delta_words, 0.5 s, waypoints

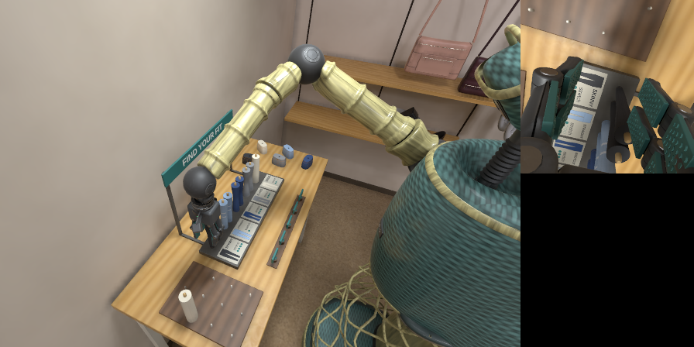R -142 725 509, 0 100 0, -92 0 39, 56. Camera 963, 2 67 74, 100 -4 0

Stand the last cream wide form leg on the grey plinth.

R left 51 down 34 near 168 tipaway 0
